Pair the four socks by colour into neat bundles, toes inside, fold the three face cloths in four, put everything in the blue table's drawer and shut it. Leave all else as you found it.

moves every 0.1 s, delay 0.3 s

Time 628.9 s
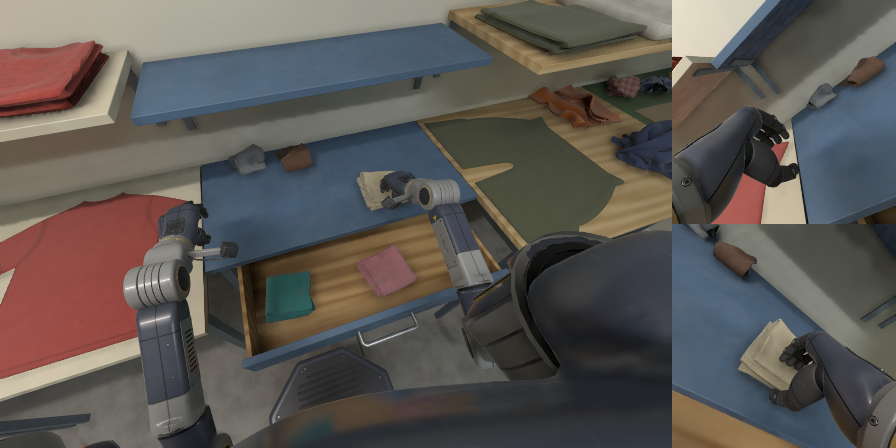C556 R542653376493598520470479593045t515517625i521577625m504577625r487578622l473580609e574629269 L422627332486588544526547416041t515481625i521426625m504425625r488425622l472423610e448634222 E482556

R500500499
hold
hold
hold
R500500499
R500501499
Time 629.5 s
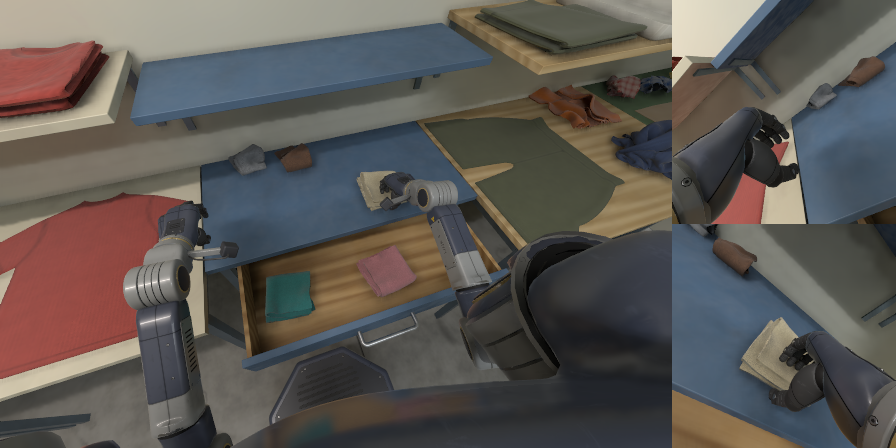C556 R542653376494598520470479593045t515517625i521577625m504578625r487578622l473580609e574629269 L422627332486588544526547416041t515481625i521426625m504425625r488425622l472423610e448634222 E482556

hold
hold
R500500499
R500501499
hold
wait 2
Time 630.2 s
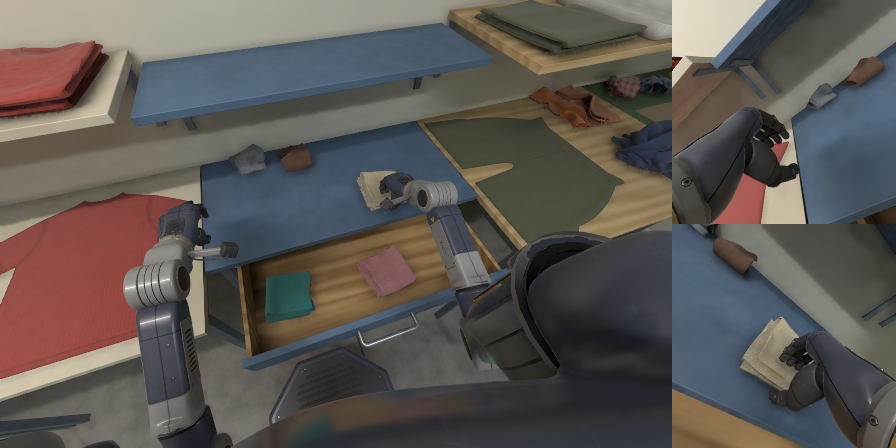C556 R542654376494598520470479593045t515517625i521577625m504578625r487578622l473580609e574629269 L422627332486588544526547416041t515481625i521426625m504425625r488425622l472423610e448634222 E482556

R500500499
hold
Rm500499500
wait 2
R500500497i500499500
R501500494
R502499490
R503500486m499499500
R505500483
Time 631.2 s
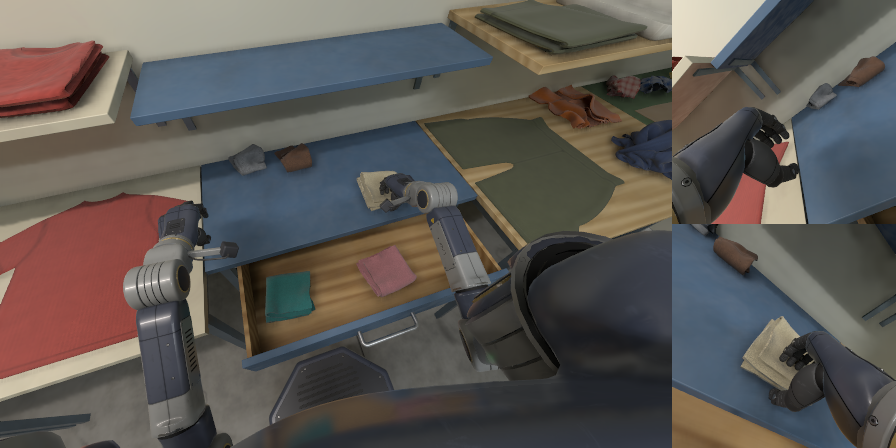C556 R542654375494598520470479593045t515517625i521577625m504577625r487578622l473580609e573629269 L422627332486588544526547416041t515481625i521426625m504425625r488425622l472423610e448634222 E482556

R505500483499500501500
R505501484
R504501485
R504501487500500500500m501499500
R503501489502500500500i501500500
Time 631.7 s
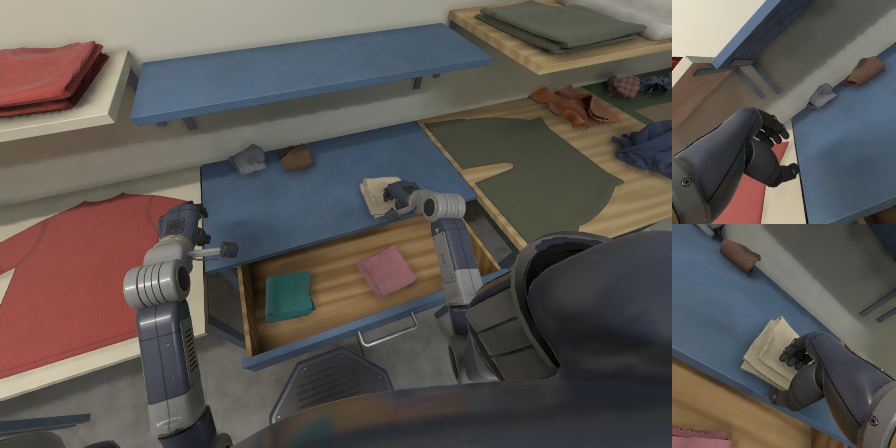C556 R545654368493598520470479593045t515517625i521577625m503577625r487578622l473580609e567632261 L422627332486588544526547416041t515481625i521426625m504425625r488425622l472423610e448634222 E482556

R503502490505500502500
R502503490509500503500e419497496
R502503491513500504500e424490500
R501506490514500504500
R503505491513500503500
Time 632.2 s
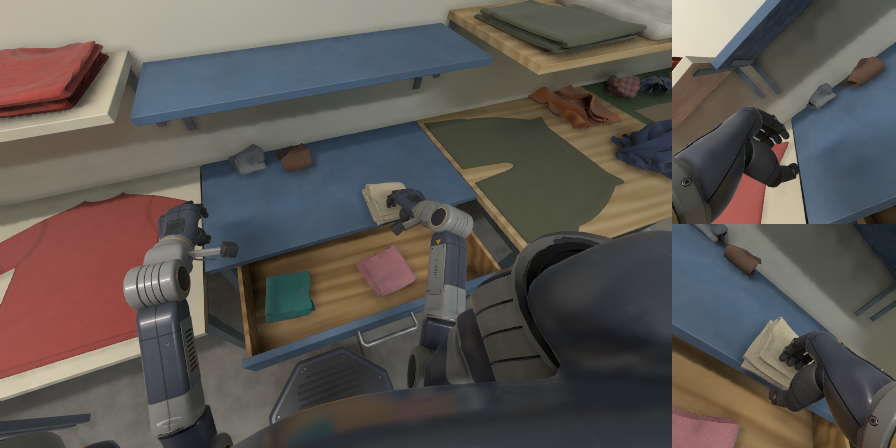C556 R546655362491596526471472592045t515517625i522578626m504577625r487578622l473580609e546634255 L422627332486588544526547416041t515481625i521426625m504425625r488425622l472423610e448634222 E482556

R504505491512500503500i499499500
R504505491512500504500
R503504492511500504500
R503503493510500503500
R503503494509500502500
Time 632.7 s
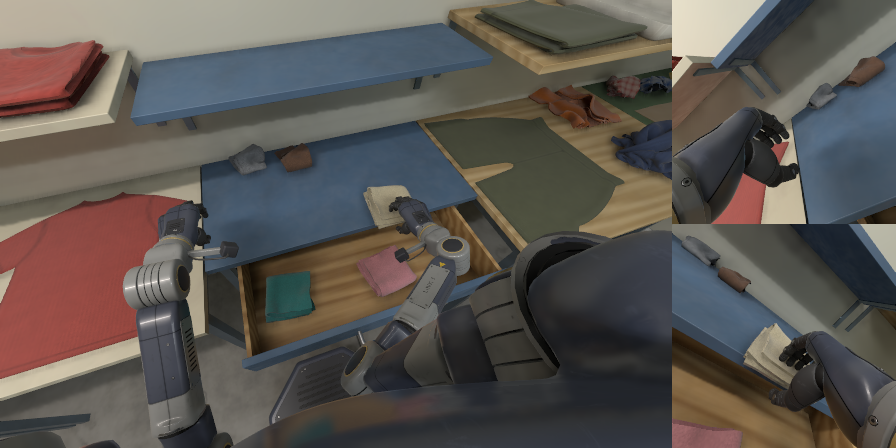C556 R547657358484585550475448581045t515517625i521578626m504577625r487578622l473580609e518628254 L422626332486588544526547416041t515481625i521426625m504425625r488425622l472423610e449634222 E482556

R502502496507500502500
R501501497504500501500m499499500
R500501498
Ri500499499
R500500499500500501500
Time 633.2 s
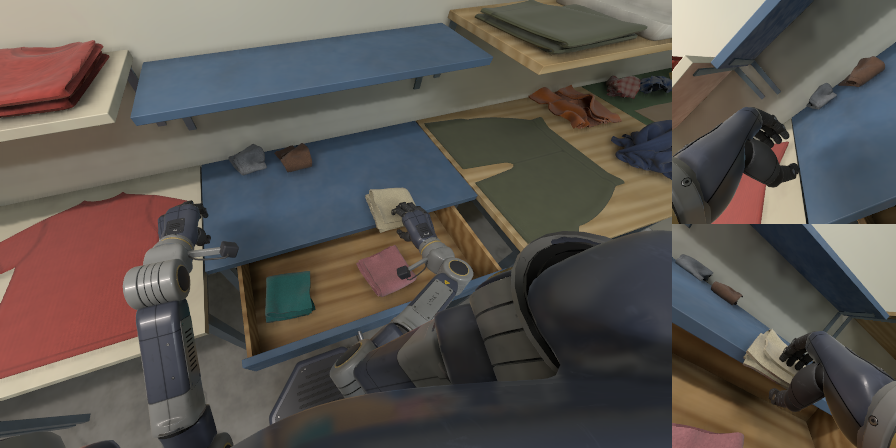C556 R548658356480575563478434571045t515517625i521577626m504577625r487578622l473580609e513626255 L422626332486588544526547416041t515481625i521426625m504425625r488425622l472423610e449634222 E482556

hold
hold
R501497501t500504500i500497501m501496500r500496500l500496500
R501494502500499499500t500506500i500496501m501494500r500495500l500495500
R500493503r500495500l500495500
R499494504500500500500t500505500i500495500m500494500r500495500l500495500
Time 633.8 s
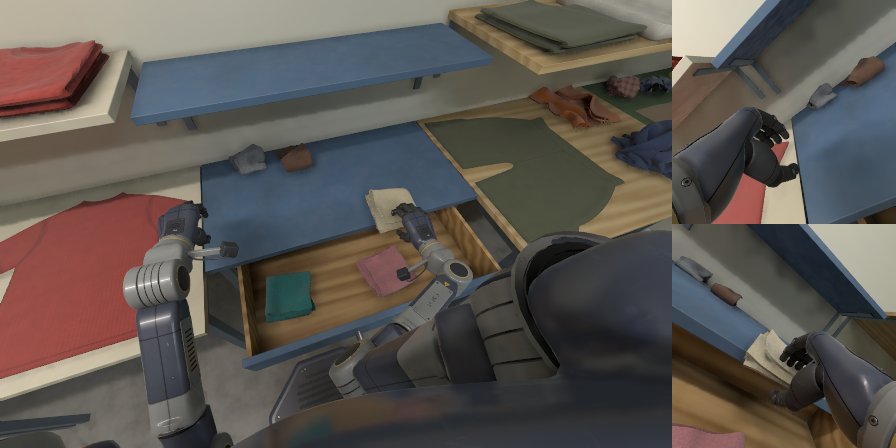C556 R548658356479574564478433571045t515517625i521577625m503577626r487578622l473580609e513626255 L422626332486588544526547416041t515481625i521426625m504425625r488425622l472423610e449634222 E482556

R499495504t500505500i500494500m500494500r500495500l500495500
R499496503t500505500i500494500m500495500r500495500l500495500
R499497503t500506500i500494500m500494500r500494500l500495500
R499497503t500506500i500494500m500494500r500494500l500495500
R499498502t500506500i500494500m500494500r500494500l500495500
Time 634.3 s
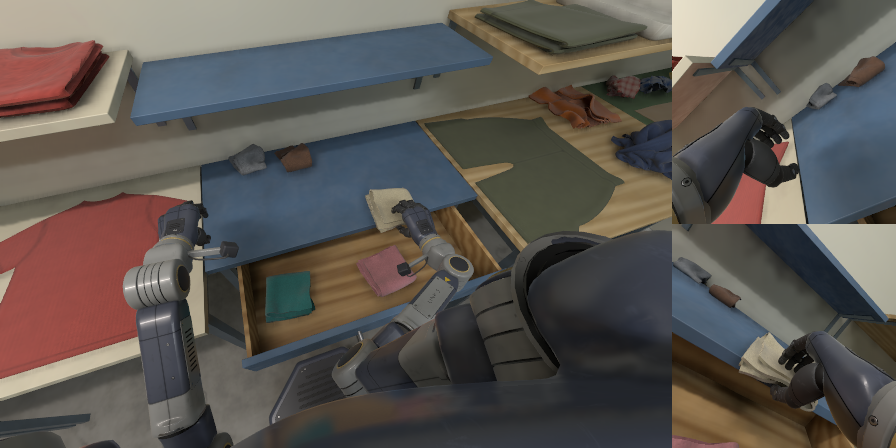C556 R548655358480574564477433571031t515524625i521571626m504569626r487571622l473572609e514627255 L422626332486588544526547416041t515481625i521426625m504425625r488425622l472423610e449634222 E482556

R500498502t500506500i500494500m500494500r500494500l500495500
R499498502t500507499i500493499m500494499r500494500l500495500
R499498502t500507499i500493499m500494499r500494500l500495500
Rt501507499i500493499m500494499r500494500l500495500
Rt501502500i500494500m500494500r500494500l500495500
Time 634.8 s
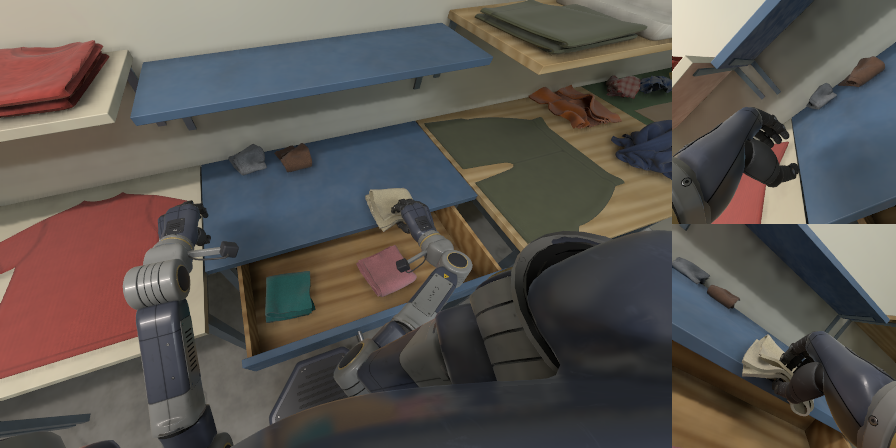C556 R547654360480575564477433571016t515530625i521563626m504561626r487563622l473565609e515627255 L422626332486588544526547416041t515481625i521426625m504425625r488425622l472423610e449634222 E482556

Rt501502499i500493499m500494499r500494500l500495500
Ri500492499m500493499r500494499l500495500
Ri500492499m500492499r500494499l500495500
Ri500492498l500495500
Rt501513497m500496498l500495500
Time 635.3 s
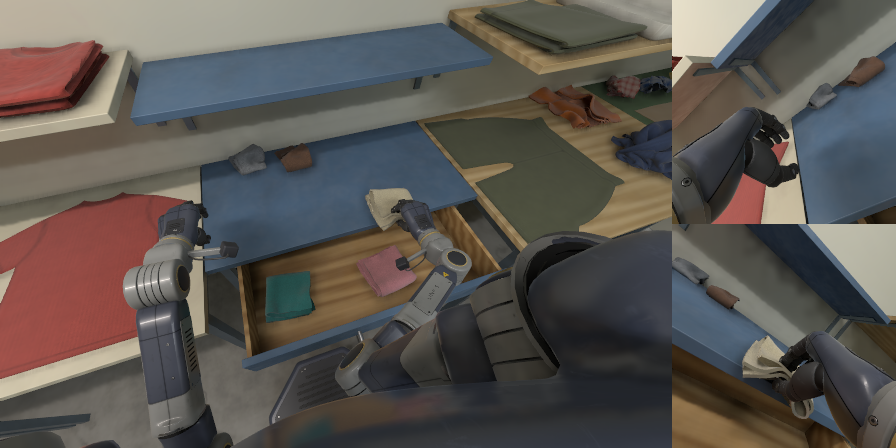C556 R547654361480574564477433571010t514531626i521557626m504555627r487553622l472557609e516627255 L422626332486588544526547416041t515481625i521426625m504425625r488425622l472423610e449634222 E482556

Rt503529490i498486494m501493495l500497500
Rt505542482i497480491m501489493
Rt506545478i497477488m501487492
Rm501487493
Rm502486493
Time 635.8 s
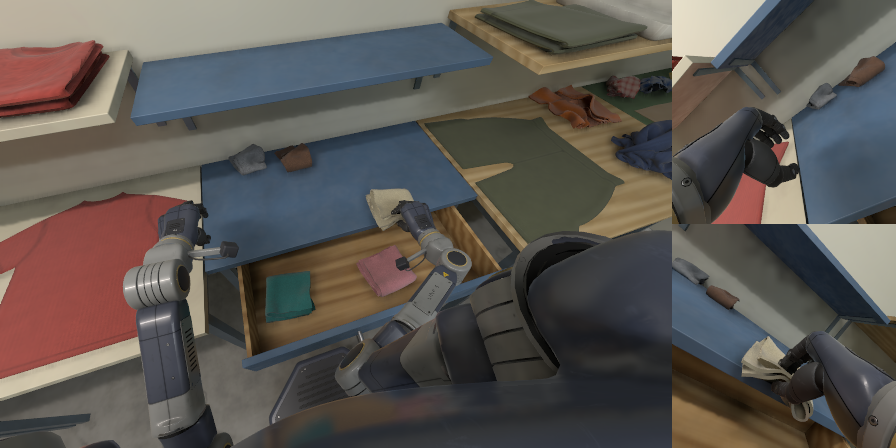C556 R547654361480574564477433571007t514530625i521552626m504552627r487549622l472549609e516627255 L422627332486588544526547416041t515481625i521426625m504425625r488425622l472423610e449634222 E482556

Rt506543478i497476488
hold
hold
hold
R500496498500499500500
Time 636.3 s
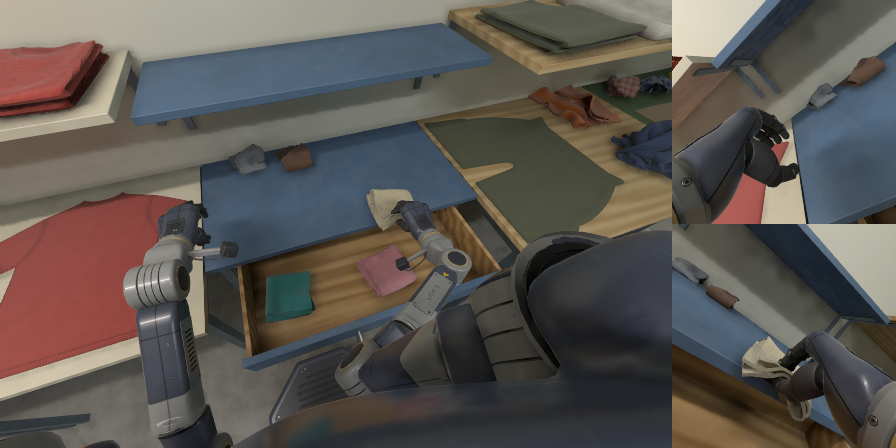C556 R547654361480574564477433571005t516533625i522552626m507552626r487549622l472549609e515627255 L422626332486588544526547416041t515481625i521426625m504425625r488425622l472423610e449634222 E482556

R500491495500498500500
R500482492501496500500e499499503
R500475489501493501500e497499508
R499476485501491501500e503502507
R498482484501489500500e507504505
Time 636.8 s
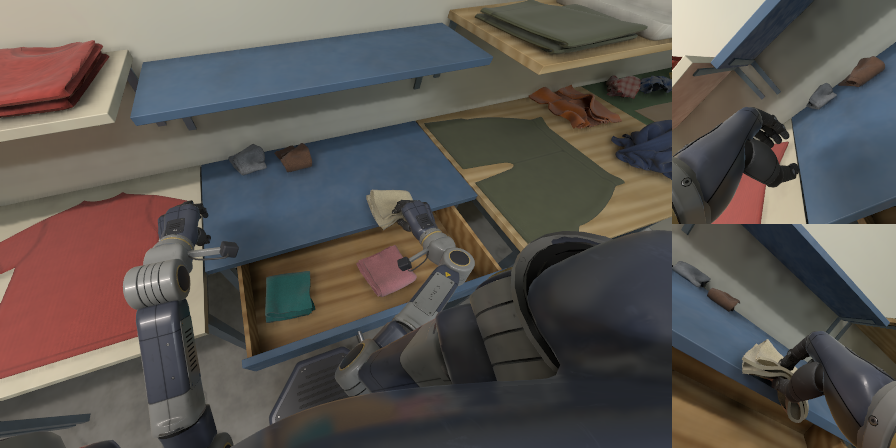C556 R547652360479574563476433571005t516533625i521553626m509552626r487548622l472549609e515627255 L422627332486588544526547416041t515481625i521426625m504425625r488425622l472423610e449634222 E482556

R496488483501487500500e509504507
R494493482500486501500e509504508
R491496482500485501500e511505506
R489497482500483500500e515506501
R487497482500482500500
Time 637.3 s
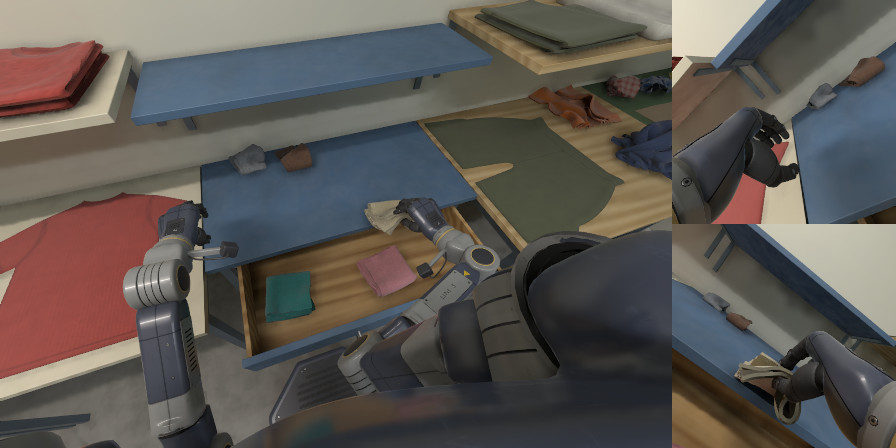C556 R546641352467573560464432564005t517533625i521553626m509552626r487548622l472549609e517628258 L422626332486588544526547416041t515481625i521426625m504425625r488425622l472423610e449634222 E482556

R486497481500483500500
R484498482500483500500
R483499483500482500500
R483500484500482500500
R482500484500483501500
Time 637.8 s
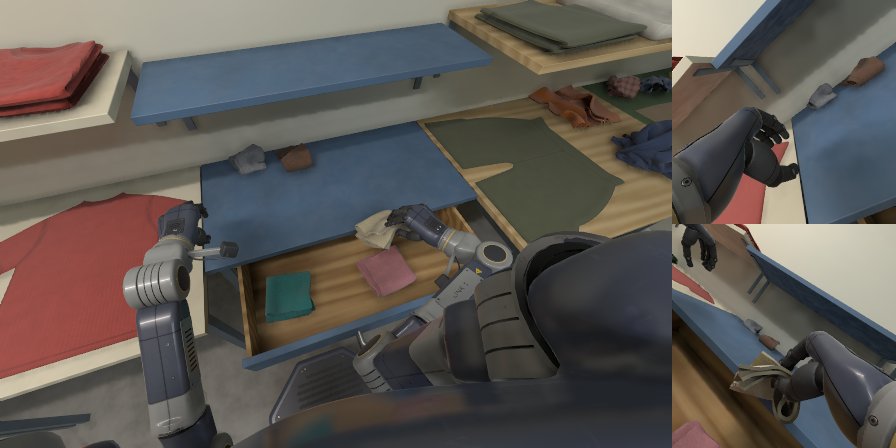C556 R538640342451573547446432550004t518533625i521553626m509552626r487547622l472549609e523631259 L422626332486588544526547416041t515481625i521426625m504425625r488425622l472423610e448634222 E482556

R479501484500483501500
R477502484500483500500
R476504484500483500500e513502494
R474505484500482501500
R473506485500483501500
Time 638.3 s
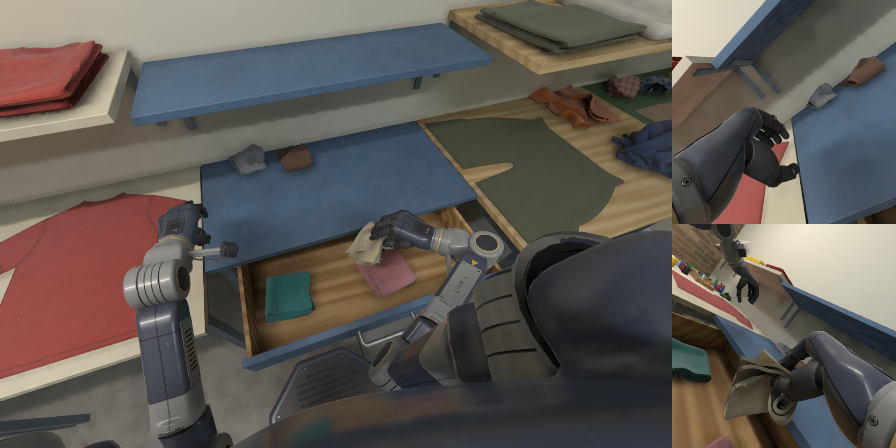C556 R526640331437573526432432528004t519533625i521554626m509552626r487547621l472549609e531633257 L422627332486588544526547416041t515481625i521426625m504425625r488425622l472423610e448634222 E482556

R473507486500484501500
R472507488500486501500
R472508490500487501500
R472509491500488501500
R471511491500489502500
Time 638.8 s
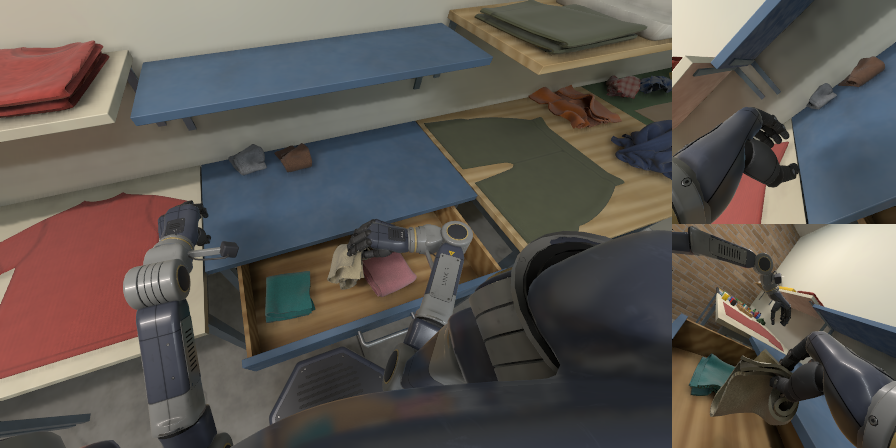C556 R511644323431572504428431505004t521533625i521554626m508551626r487547621l472549609e536633254 L422627332486588544526547416041t515481625i521426625m504425625r488425622l472423610e448634222 E482556

R471513491500490502500
R471514491501491502500
R474514491500493503500
R478513493500495502500
R485509495500496502500
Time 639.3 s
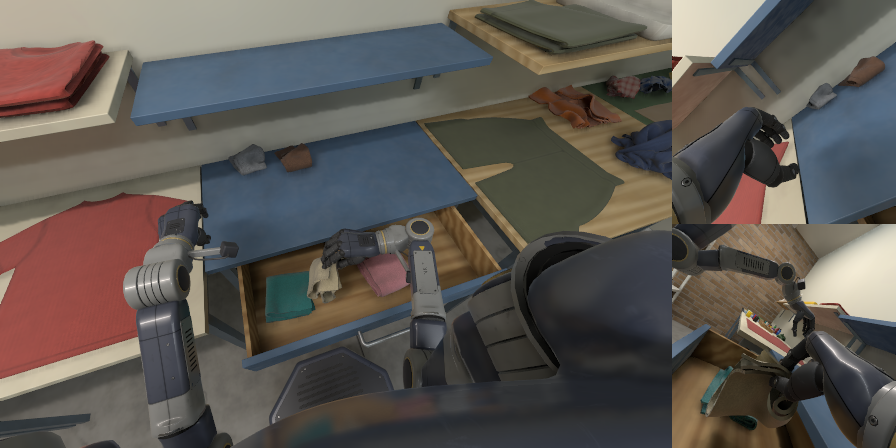C556 R495650317430571489430429490004t521533625i521554626m508551626r487547621l472549609e545634254 L422627332486588544526547416041t515481625i521426625m504425625r488425622l472423610e448634222 E482556

R491505497
R496502499
hold
hold
hold
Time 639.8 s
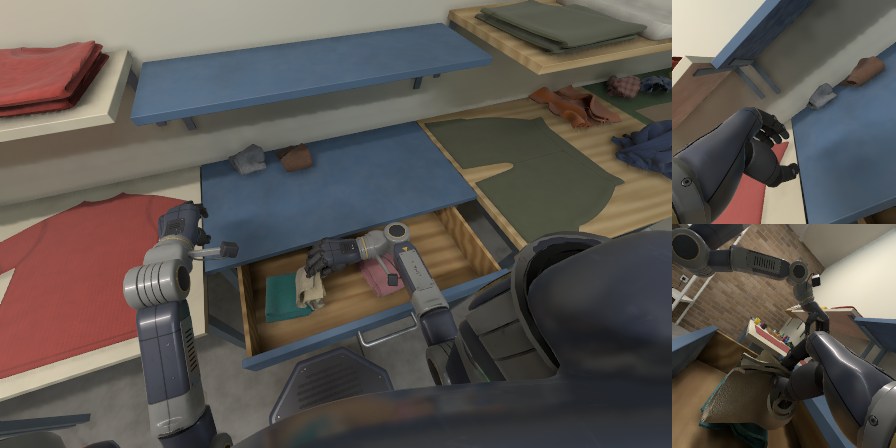C556 R485655314429568483433427485004t522533625i521554626m508551626r487547621l472549609e557634258 L422627332486588544526547416041t515481625i521426625m504425625r488425622l472423610e448634222 E482556

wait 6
R501502499
R501505499500499501500
R502505499
R503505500e507499503
R502505500e507499503
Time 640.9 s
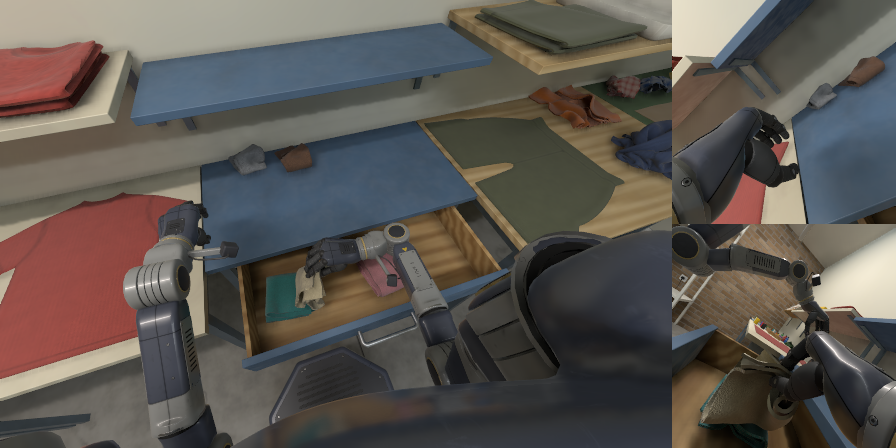C556 R485656315429568483434427485004t522533625i521554626m508551626r487547621l472549609e557634258 L422627332486588544526547416041t515481625i521426625m504425625r488425622l472423610e448634222 E482556

R502504499e506499502
R502504499
R503505500
R503505500
R503504500
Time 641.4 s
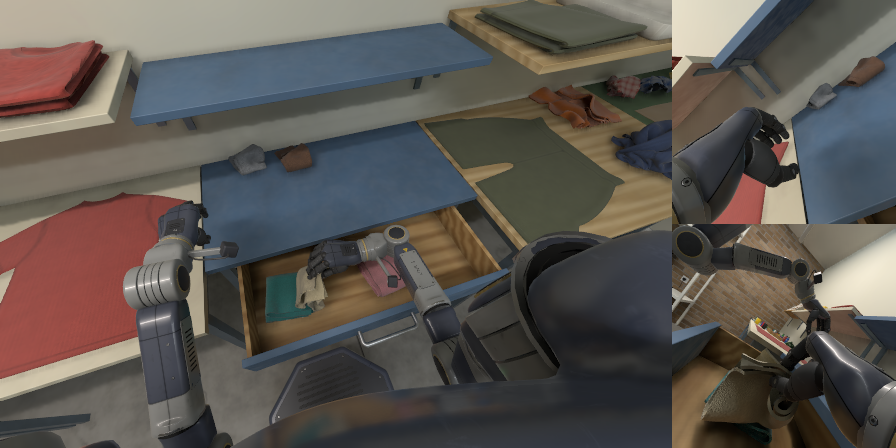C556 R486659315428568483434426484004t522533625i521554626m508551626r487547621l472549609e560633260 L422627332486588544526547416041t515481625i521426625m504425625r488425622l472423610e448634222 E482556

R503504499
R503504499
R503504500
R503505500500499501500
R503505500
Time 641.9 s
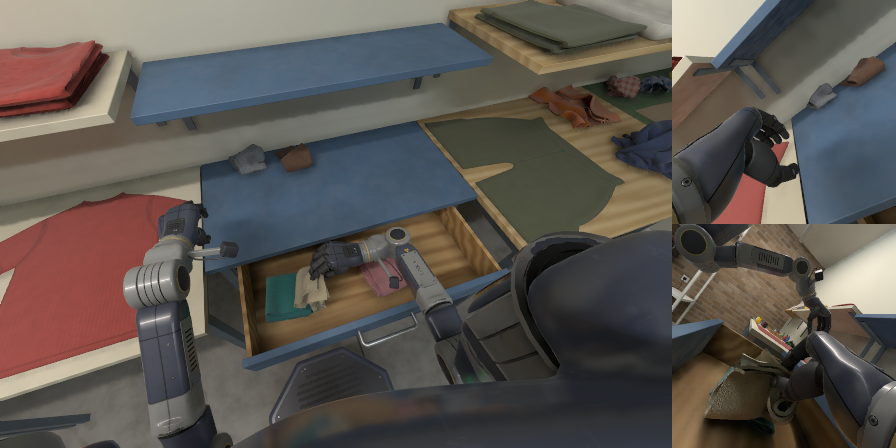C556 R488662315428568483434426484004t522533625i521554626m508551626r487547621l472549609e562633261 L422627332486588544526547416041t515481625i521426625m504425625r488425622l472423610e448634222 E482556

R503504500t499542479
R503503500501500499500
R504503500
R504503500
R504503500500500499500
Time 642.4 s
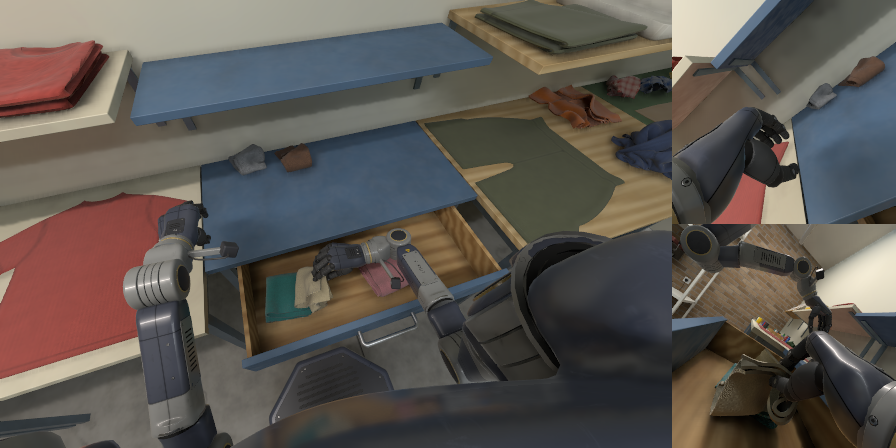C556 R489664316428567482435426484004t522533625i521554627m508551626r487547621l472549609e564632263 L422627332486588544526547416041t515481625i521426625m504425625r488425622l472423610e448634222 E482556

R504503501
R504503501500499499500
R504503500t499542478
R504503500501500499500
R504503500501500499500
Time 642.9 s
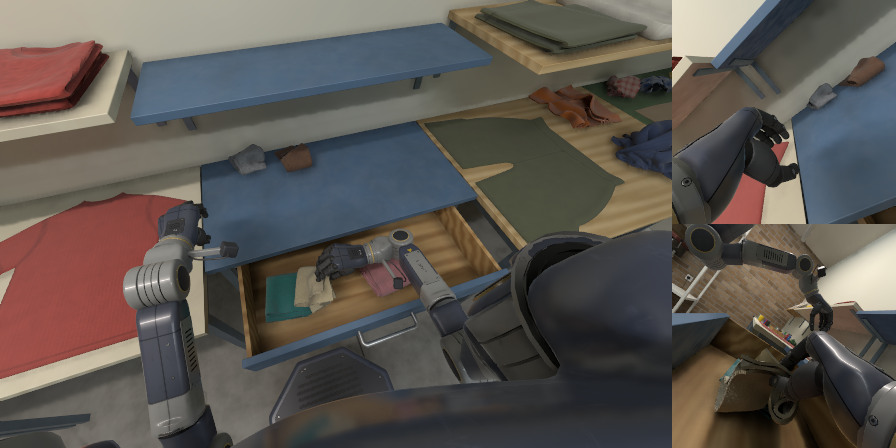C556 R492666316429568482434427483004t522534625i521554627m508551626r487547621l472549609e565632263 L422627332486588544526547416041t515481625i521426625m504425625r488425622l472423610e448634222 E482556

R504503500
R504503500500499498500
R504502501
R504502501501500498500
R504503500e498501499
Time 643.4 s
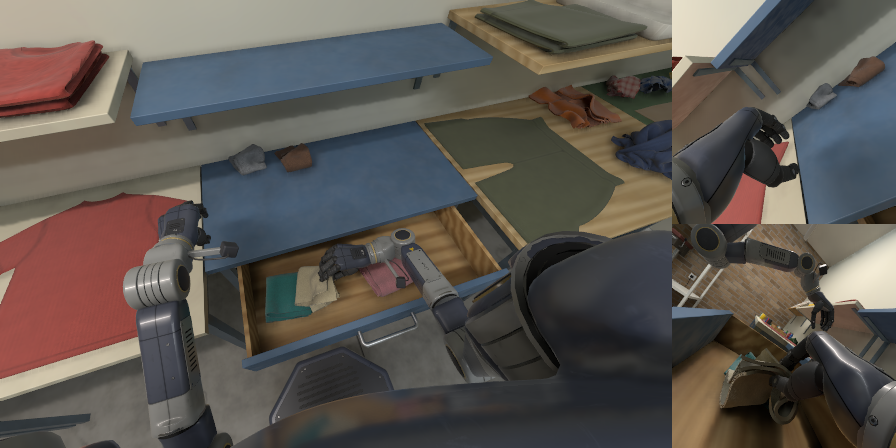C556 R494668317430569482433428482004t522534625i521554627m508551626r487547621l472549609e567632265 L422626332486588544526547416041t515481625i521426625m504425625r488425622l472423610e448634222 E482556

R504503500500500499500
R504502500500500499500
R505502501501500498500
R504503500501499498500
R504503500501499498500
